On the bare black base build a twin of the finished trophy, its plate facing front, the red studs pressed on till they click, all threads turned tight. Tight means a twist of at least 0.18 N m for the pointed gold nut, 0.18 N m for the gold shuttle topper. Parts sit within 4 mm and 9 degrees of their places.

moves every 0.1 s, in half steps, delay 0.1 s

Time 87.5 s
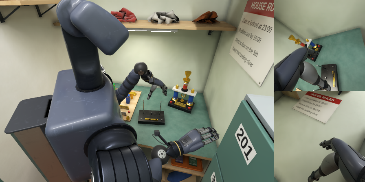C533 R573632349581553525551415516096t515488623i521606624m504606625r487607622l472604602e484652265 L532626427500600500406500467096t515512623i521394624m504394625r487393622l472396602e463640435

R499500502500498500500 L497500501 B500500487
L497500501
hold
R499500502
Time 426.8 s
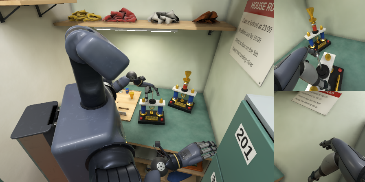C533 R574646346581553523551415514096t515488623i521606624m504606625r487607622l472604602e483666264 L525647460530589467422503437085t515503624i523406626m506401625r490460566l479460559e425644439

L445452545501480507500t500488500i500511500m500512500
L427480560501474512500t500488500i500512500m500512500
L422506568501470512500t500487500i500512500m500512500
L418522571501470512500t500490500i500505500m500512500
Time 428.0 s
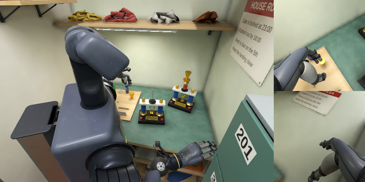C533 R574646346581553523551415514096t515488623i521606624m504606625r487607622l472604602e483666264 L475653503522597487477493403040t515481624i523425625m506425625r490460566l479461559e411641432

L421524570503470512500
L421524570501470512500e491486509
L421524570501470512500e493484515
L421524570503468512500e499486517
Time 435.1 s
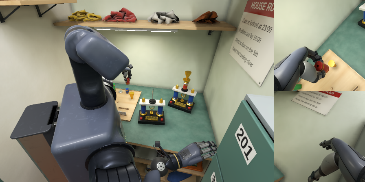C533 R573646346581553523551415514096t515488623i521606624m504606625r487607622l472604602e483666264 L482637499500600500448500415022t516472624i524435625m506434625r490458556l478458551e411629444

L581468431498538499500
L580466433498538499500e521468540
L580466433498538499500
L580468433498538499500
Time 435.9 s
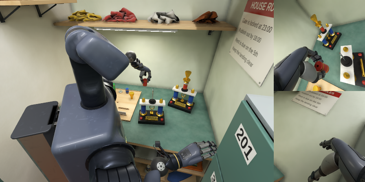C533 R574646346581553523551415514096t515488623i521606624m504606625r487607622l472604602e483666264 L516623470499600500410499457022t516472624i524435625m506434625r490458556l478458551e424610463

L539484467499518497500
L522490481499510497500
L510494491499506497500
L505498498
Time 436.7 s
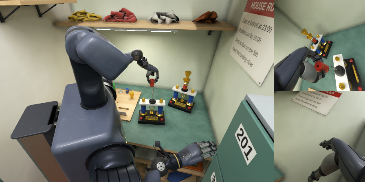C533 R574646346581553523552415514096t515488623i521606624m504606625r487607622l472604602e483666264 L524620464500600499405500469022t516472624i524435625m506434625r490458556l478458551e428603466

L510508467
L509512471503500499500t500479493i498510497r500499500
L505516485
L502516495
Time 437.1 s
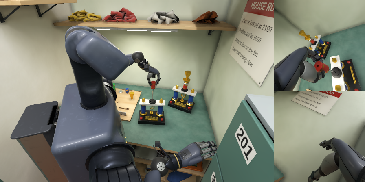C533 R574646346581553523552416514096t515488623i521606624m504606625r487607622l472604602e483666264 L526622459500600500405501469022t515472624i524435625m506434625r490457556l478458551e428602466

L500512500
L497506501
hold
L501500498
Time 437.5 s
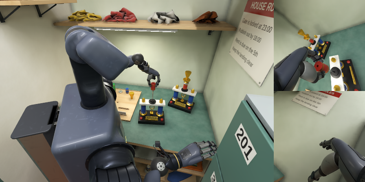C533 R574646346581553523551415514096t515488623i521606624m504606625r487607622l472604602e483666264 L526624459501600500405501469022t515472624i524435625m506434625r490457556l478458551e428603466

hold
L500504500
L500522500e493500497
L500544500
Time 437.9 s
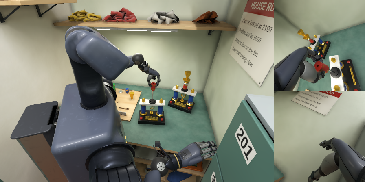C533 R574646346581553523552415514096t515488623i521606624m504606625r487607622l472604602e483666264 L526626459500600500405501469022t515472624i524435625m506434625r490457556l478458551e427603465

L500564500
L500574500
L498568499
L500554500
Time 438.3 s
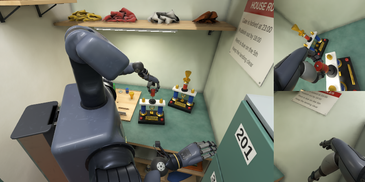C533 R574646346581553523552416514096t515488623i521606624m504606625r487607622l472604602e483666264 L526641459500600500405500469022t515472624i524435625m506434625r490457556l478458551e424608463

L500536500t502480494i498510497m500512495
L500524500
L500518500
L500514500
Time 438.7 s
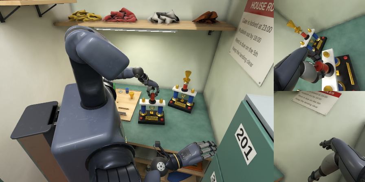C533 R574646346581553523552416514096t515488623i521606624m504606625r487607622l472604602e483666264 L526647459500600500405501469023t515473624i523435625m506434625r490457556l478458551e423609462

L499508497
hold
L500502500
hold
Lt501484496i499507498m500508497
Lt500495499i500503499m500503499
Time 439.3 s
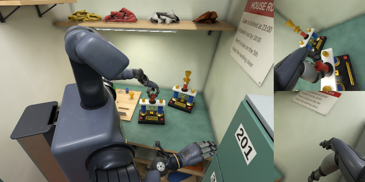C533 R574646346581553523551415514096t515488623i521606624m504606625r487607622l472604602e483666264 L526648459501600500405501469025t515474624i524434625m506434625r490457556l478458551e423609462

L500500500t500501500i500499500m500499500
Lt500502500i500498500m500498500
Lt500503500i500497500m500497500
Lt500504500i500496500m500496500
Lt500506500i500493500m500493500r500502503l500502504
Lr500502506l500501503
Lm500497500r500502506l501502505
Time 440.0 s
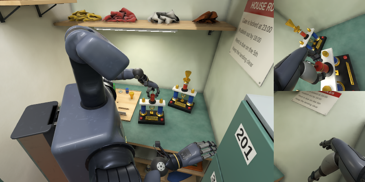C533 R574646346581553523551415514096t515488623i521606624m504606625r487607622l472604602e483666264 L526648459500600500405501469037t515480624i524428625m507427625r490458558l478460553e423610462

Lt500501500r500500502l501501503
Lr500500502l500500502
Lr500501503l500500502
hold
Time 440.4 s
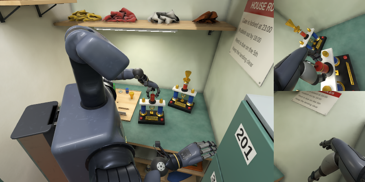C533 R574646346581553523551415514096t515488623i521606624m504606625r487607622l472604602e483666264 L526648459501600500405501469041t515481624i524426625m507425625r490460563l478460557e423610462

L500498500r500500502l500500502
hold
Lr500500501l501500501
L500496500
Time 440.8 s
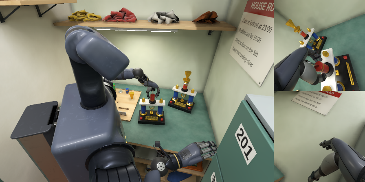C533 R574646346581553523551415514096t515488623i521606624m504606625r487607622l472604602e483666264 L526648459501600500405501469041t515481624i524426625m507425625r490460566l478461559e423610462

L500482500
L500468500l500500501
L501456498
L501448498
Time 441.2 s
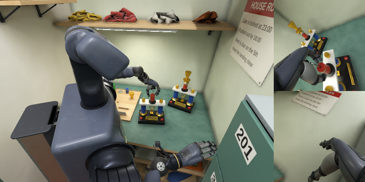C533 R574646346581553523551415514096t515488623i521606624m504606625r487607622l472604602e483666264 L526642459501600500405501469041t515481624i524426625m507425625r490460566l479461560e424608463

L500452500
L500466500
L500482500
hold
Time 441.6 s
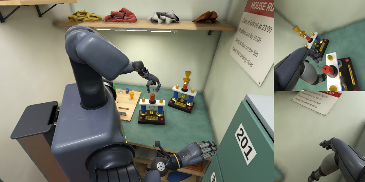C533 R574646346581553523551415514096t515488623i521606624m504606625r487607622l472604602e483666264 L526634458501600500405501469041t515481624i524426625m507425625r490460566l479461560e425606464

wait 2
Lt500501500i500498501m500501500
Lt500507501i498490502m499510495
Lt500518501i496483501m498522480
Lt500524500i493476499m499528461
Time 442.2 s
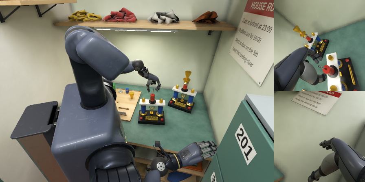C533 R574646346581553523551415514096t515488623i521606624m504606625r487607622l472604602e483666264 L526634459501600500405501469045t515486625i523419627m506433622r490460566l479461560e425606464

Lt500521498i494479497m501518458
Lt501513497i496488497m501506474
Lt500506498m501501490
Lt500503499m500500497
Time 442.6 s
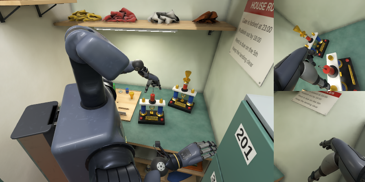C533 R574646346581553523551415514096t515488623i521606624m504606625r487607622l472604602e483666264 L526634459501600500405501469070t515510623i516395624m506456577r490460566l479461560e425606464

hold
Lm500500499
L497488503500498500500t500486502i499508502
L491468509500494500500t500483500i499512502
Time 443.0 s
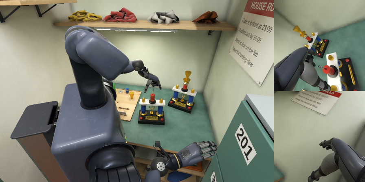C533 R574646346581553523552415514096t515488623i521606624m504606625r487607622l472604602e483666264 L525633459500600500405501468067t515509624i515397624m506456575r490460566l479461560e425606464

L481470522499484497500t500485497i500512501e492510494
L468498538498472495500t500490491i500511494e475536478
L456524548498466495500t501490485i500510489
L454534554498464495500t501493490i501510488
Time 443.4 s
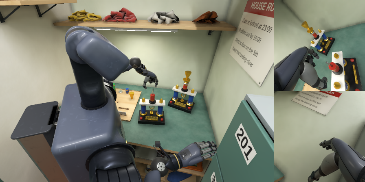C533 R574646346581553523551415514096t515488623i521606624m504606625r487607622l472604602e483666264 L519632466504600499413503452038t516489615i515415620m506456575r490460566l479461560e421613460

L454538554500462496500t500497500i501506496m500500499r500500499l500500499
L454538554500462496500t500500498i500501496m500500499r500499500l500501500
L457536553501464494500t500497497i500501499
L456536555501464494500t500492495i500507498m500500497r500499498l500500498
